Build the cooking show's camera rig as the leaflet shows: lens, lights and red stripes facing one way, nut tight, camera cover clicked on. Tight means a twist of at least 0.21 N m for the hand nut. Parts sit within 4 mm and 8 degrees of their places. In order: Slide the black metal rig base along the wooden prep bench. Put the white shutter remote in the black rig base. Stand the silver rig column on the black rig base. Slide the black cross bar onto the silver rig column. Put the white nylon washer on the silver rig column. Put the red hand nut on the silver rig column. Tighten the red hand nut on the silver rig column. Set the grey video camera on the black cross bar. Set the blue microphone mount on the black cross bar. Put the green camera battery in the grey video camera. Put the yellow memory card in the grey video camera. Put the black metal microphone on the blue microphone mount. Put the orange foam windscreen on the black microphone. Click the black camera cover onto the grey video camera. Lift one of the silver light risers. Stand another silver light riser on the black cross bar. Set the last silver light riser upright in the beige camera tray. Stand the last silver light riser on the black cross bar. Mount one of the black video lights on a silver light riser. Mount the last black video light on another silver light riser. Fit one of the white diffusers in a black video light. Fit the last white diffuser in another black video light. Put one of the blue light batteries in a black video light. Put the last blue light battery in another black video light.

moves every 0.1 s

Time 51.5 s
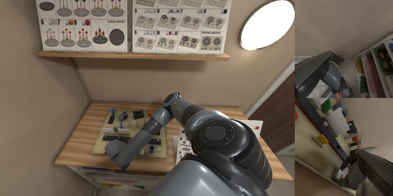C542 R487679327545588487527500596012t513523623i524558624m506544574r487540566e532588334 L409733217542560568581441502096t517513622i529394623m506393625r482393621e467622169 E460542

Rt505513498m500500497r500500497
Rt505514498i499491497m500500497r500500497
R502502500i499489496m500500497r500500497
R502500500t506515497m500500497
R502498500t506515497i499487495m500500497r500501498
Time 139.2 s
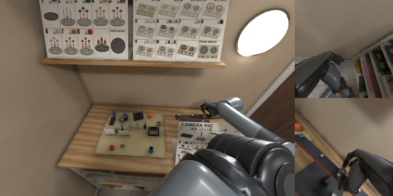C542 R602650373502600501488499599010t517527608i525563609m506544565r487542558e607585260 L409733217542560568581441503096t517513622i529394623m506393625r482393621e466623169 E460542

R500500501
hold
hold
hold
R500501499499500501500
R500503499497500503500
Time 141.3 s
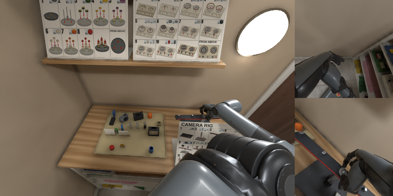C542 R602656373498600498488502599010t517527608i525563609m506544565r487542558e607586263 L409733217542560568581441503096t517513622i529394623m506393625r482393621e466622169 E460542

hold
hold
hold
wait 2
Rt500501499i500498499
Rt499500500i500499500
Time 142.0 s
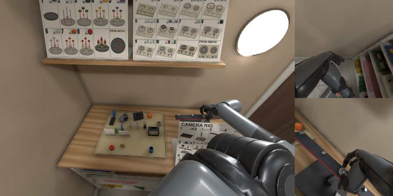C542 R602656373498600498488502599010t518527608i525563609m506544565r487542558e607586263 L409733217542560568581441503096t517513622i529394623m506393625r482393621e466622169 E460542

Rt500499500i500501500
Rt500498500i500502500
Rt500497500i500503500
Rt500494500i501507500m500500503r500499503
Rt500494500i501509500m500500506r500499505
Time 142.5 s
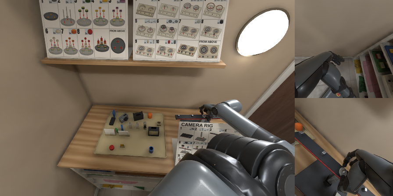C542 R602656373498600498488502599016t517524608i526567609m506544566r487542559e607586263 L409733217542560568581441503096t517513622i529394623m506393625r482393621e466622169 E460542

Rm500499507r500498506
Rm500500506r500499505
Ri500501500m500500504
R500498500r500500502
R500495500
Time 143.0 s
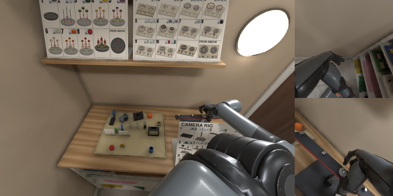C542 R602656373498600498488502599023t517519608i526574609m506544574r487540566e607586263 L409733217542560568581441503096t517513622i529394623m506393625r482393621e466622169 E460542

R500491499r500500501
R500487499
R500486500
R500489500
R500493500
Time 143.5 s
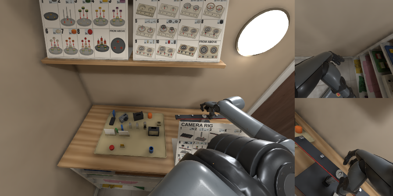C542 R602650373498600498488502599023t517519608i526574609m506544574r487540567e608583262 L409733217542560568581441503096t517513622i529394623m506393625r482393621e466622169 E460542

hold
R500500500
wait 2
Rt500499501i500501502m500500501
Rt500495508i500508510m500501512
Rt499484514i501520515m500515534
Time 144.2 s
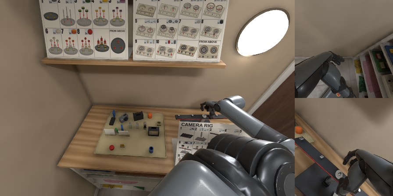C542 R602649373498600498488502599029t517516612i527579616m506543582r487540567e608583262 L409733217542560568581441503096t517513622i529394623m506393625r482393621e466622169 E460542

Rt499474513i502526512m500537546
Rt500475507i502520505m500558537
Rm500545517
Ri501505499m500528502
Rt500497499m500512499
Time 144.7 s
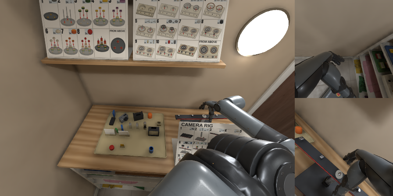C542 R602649373498600498488502599096t517489622i529605624m506602625r487540567e608583262 L409733217542560568581441503096t517513622i529394623m506393625r482393621e466622169 E460542

hold
hold
hold
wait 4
R492499500500498500500t500505501i500499500m500499499
R482499501500496500500t500513502i499494502m500494500
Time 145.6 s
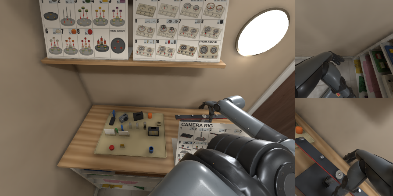C542 R602649373498600498488502599096t517487622i529606623m506607625r487540567e608583262 L409733217542560568581441503096t517513622i529394623m506393625r482393621e466622169 E460542

R472499502500494500500t500518502i499489501m500488500
R464498502500493500500t500514501i499486501m500487500
R456497501500491500500t500511500i499489500m500488500
R450498501500490500500t500511500i499491500m500488500
R447499500500489500500i499490500m500488500
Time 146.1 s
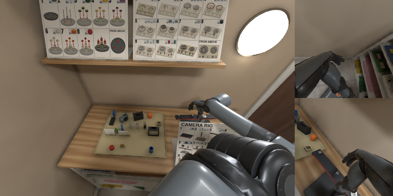C542 R580648374499600498472502596064t517509624i527589625m506589625r487540567e607585265 L409733217542560568581441503096t517513622i529394623m506393625r482393621e466622169 E460542

R447499499500489500500i499490500m500494500
R447499499501489500500i500497500m500495500
R447500498501490500500t500498500m500499500
R447503496500490500500t500503500i500499500m500497500r500500499
R448505494500489500500t500500499r500500501
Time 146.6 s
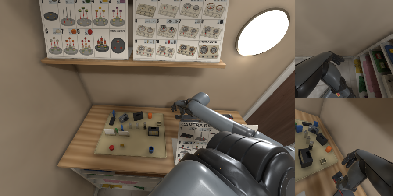C542 R551649373500600498454502589052t517514624i527582625m506581625r487540566e604590274 L409733217542560568581441503096t517513622i529394623m506393625r482393621e466622169 E460542

R449508493500489501500t500501500i500499500r500500499
R449511492500490501500t500506499i500496499m500496499r500500498
R449513490500490500500t500499500i500499500m500499500r500500501
R450513489500490500500t500499500i500499500r500500501
R450512487501490501500m500502500
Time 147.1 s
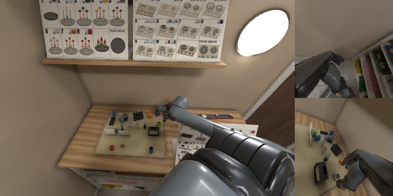C542 R522655369501600498437502578046t517516623i526579625m506578624r487540567e597597284 L409733217542560568581441503096t517513622i529394623m506393625r482393621e466622169 E460542

R450512486501490501500m500501500
R451512484500490501500
R452512483500490500500
R452512482500490500500
R452512481500491501500
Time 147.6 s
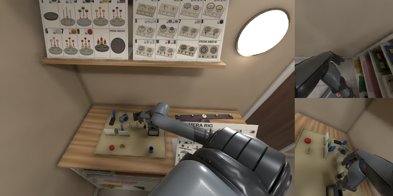C542 R495662360501600499423502564048t517515624i526579625m506579624r487540567e585606292 L409733217542560568581441503096t517513622i529394623m506393625r482393621e466622169 E460542

R453511481501491501500
R453511479501490501500
R453511478500491500500
R453512477500491500500
R454513477500491501500
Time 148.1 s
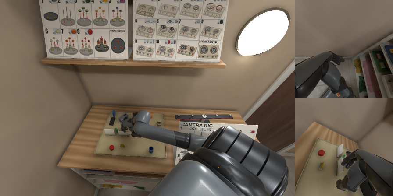C542 R469668349501600500413501550048t517515624i526579625m506579624r487540567e569615297 L409733217542560568581441503096t517513622i529394623m506393625r482393621e466622169 E460542

R455514478500491501500
R457516478500491501500
R460517479501492501500
R467515482501494500500
R474512485500495500500
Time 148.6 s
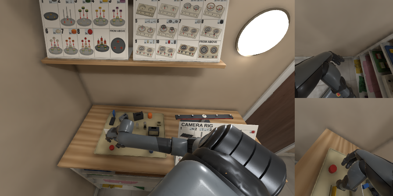C542 R446677338501600500407501536048t517515624i526579625m506579624r487540567e552620299 L409733217542560568581441503096t517513622i529394623m506393625r482393621e466622169 E460542

R482508490500496501500
R490505495500498501500
R495502498
R498501499
hold
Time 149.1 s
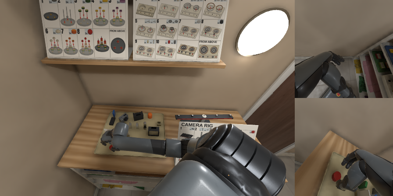C542 R441680335500600500405500532048t517515624i526579625m506579624r487540567e547621299 L409733217542560568581441503096t517513622i529394623m506393625r482393621e466622169 E460542

hold
hold
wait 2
R500505500
R500510499500499500500
R500515499
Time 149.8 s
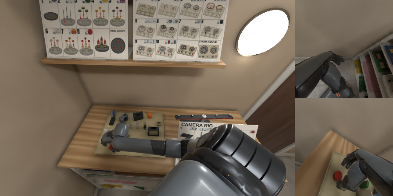C542 R441682335500600500405500532048t517515624i526579625m506579624r487540567e547621299 L409733217542560568581441503096t517513622i529394623m506393625r482393621e466622169 E460542

R500519499
R500517499
R501512500
R500506500
hold
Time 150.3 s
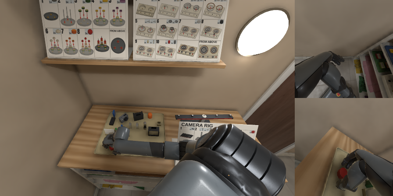C542 R441689335501600500405500532048t517515624i526579625m506579624r487540567e545622297 L409733217542560568581441503096t517513622i529394623m506393625r482393621e466622169 E460542

R500500500
Rt500503500i500497500m500497500
Rt500505500i499494500m500495500
Rt500505500
R500500500500500499500t500504500i499494500m500495500
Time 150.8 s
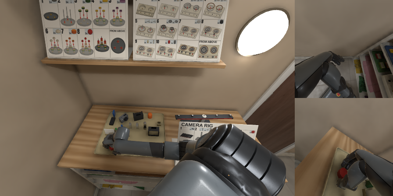C542 R441690335500600500405500532040t517519624i526574625m506575624r487540567e545622297 L409733217542560568581441503096t517513622i529394623m506393625r482393621e466622169 E460542

Rt500504500i499494500m500495500
Rt500504500i499494500m500495500
Rt500504500i499494500m500495500
Rt500504500i499494500m500495500
Rt500504500i499493500m500495500
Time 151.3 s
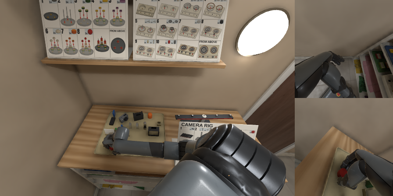C542 R441690335501600500405501532027t517523624i525566625m506568625r487540567e545622297 L409733217542560568581441503096t517513622i529394623m506393625r482393621e466622169 E460542

Rt500500499i500498499m500498500
Rt500506499i500497499r500500499
Rt501512497i500495498m500497498r500500497
Rt501516497i499493498m500495498
Rt501514497r500500497
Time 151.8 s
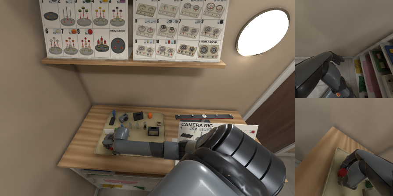C542 R441690335501600500405501532024t517525623i525564625m506567624r487540564e545622297 L409733217542560568581441503096t517513622i529394623m506393625r482393621e466622169 E460542

Ri499492498m500494498r500500497
R500498500r500500497
R500496500r500500497
R500494500
R500493500t502513497r500500497
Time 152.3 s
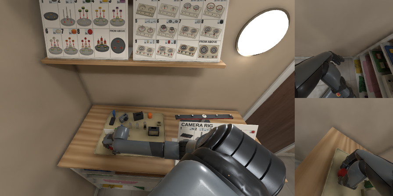C542 R441688334501600500405501532024t516525623i525564625m506567624r487540560e545622298 L409733217542560568581441503096t517513622i529394623m506393625r482393621e466622169 E460542

R501493500
R501494500
Rr500501499
hold
hold
R501492500r500501499
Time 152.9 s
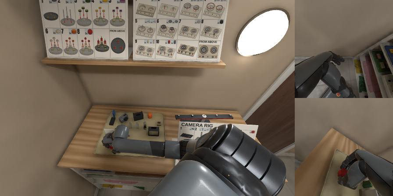C542 R441686334501600500405501532023t517525623i525564625m506567624r487541558e546621298 L409733217542560568581441503096t517513622i529394623m506393625r482393621e466622169 E460542

R505483501
R514478504500502500500
R524476507500503500500
R535476511500503500500
R543477513500504500500
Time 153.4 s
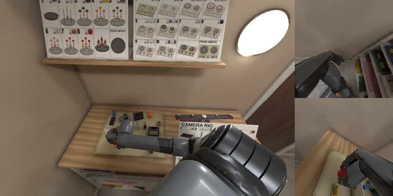C542 R449676337501600501406501534023t517525623i525564625m506567624r487542557e557619299 L409733217542560568581441502096t517513622i529394623m506393625r482393621e466622169 E460542

R546478514500504500500
R547479515500504500500
R547480516500504499500
R546480516500504499500
R546481516500504500500
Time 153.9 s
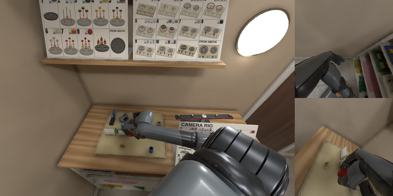C542 R477662345501600501409500542023t517525623i525564625m506566624r487542557e579609297 L409733217542560568581441502096t517513622i529394623m506393625r482393621e466622169 E460542

R547482517500505500500
R548483517499505499500
R549483516499504499500
R549484514500504500500
R549486512500505500500
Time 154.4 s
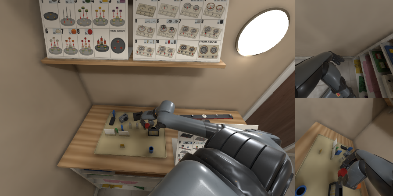C542 R503653354500600501413500550023t517525623i525564625m506567624r487542557e597593291 L409733217542560568581441502096t517513622i529394623m506393625r482393621e466622169 E460542

R550487509500505499500
R551488508500504499500
R552489508500504499500
R552491508500505499500
R552492508500505499500
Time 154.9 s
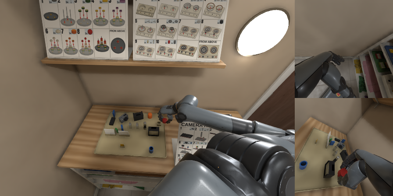C542 R532646358501600501418500557023t517525623i525564625m506567624r487542557e609577279 L409733217542560568581441502096t517513622i529394623m506393625r482393621e466622169 E460542

R553493509500505500500e508487477
R553494511500505500500e502505475
R552496511500505499500e497519475
R552497511500505499500e497514482
R552498511500504499500e496512488
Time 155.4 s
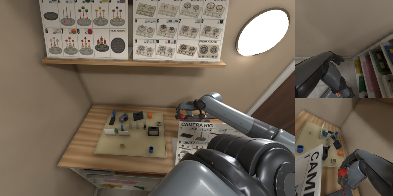C542 R561643363501600501424500565023t517525623i525564625m506567624r487542557e610579266 L409733217542560568581441503096t517513622i529394623m506393625r482393621e466622169 E460542

R552499512499504499500e495513493
R551500512499505500500e496509498
R550500512500505500500e499502502
R548500511500504499500
R542501510500504499500
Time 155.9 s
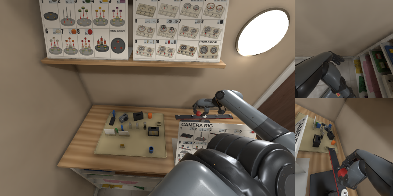C542 R586643369501600501429500570023t517525623i525564625m506567624r487542557e608583265 L409733217542560568581441503096t517513622i529394623m506393625r482393621e466623169 E460542

R533503508
R522504505500502499500
R512504503
R506503502
hold
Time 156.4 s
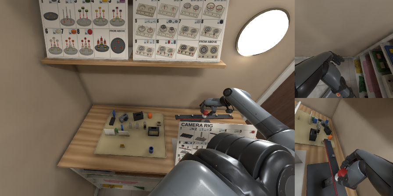C542 R600645372501600500432501573023t517525623i525564625m506567624r487542557e608584268 L409733217542560568581441503096t517513622i529394623m506393625r482393621e466622169 E460542

R501500500
hold
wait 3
R501501500500501500500
R502503499500501501500
R501505499
